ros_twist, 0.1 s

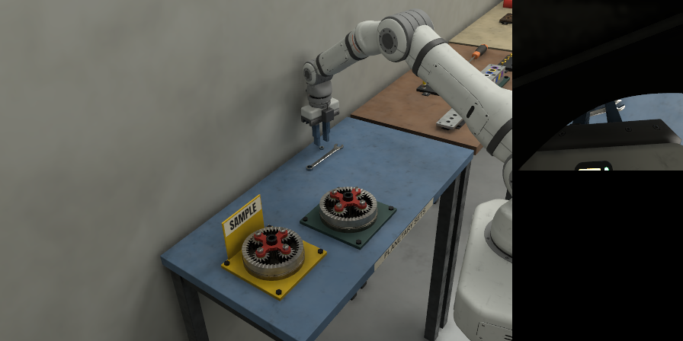R 636 -380 35, -1 0 -100, -49 -87 0, 25. Base. Camera 143 881 814, 42 -73 -54, -89 -44 -11

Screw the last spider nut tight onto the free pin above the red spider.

twist: {linear: {x: -0.002, y: 0.007, z: -0.064}, angular: {x: 0.01, y: 0.01, z: 0.10}}
gripper: {position: 0.025}
cmd_vel: {linear: {x: 0.000, y: 0.000}, angular: {z: 0.00}}
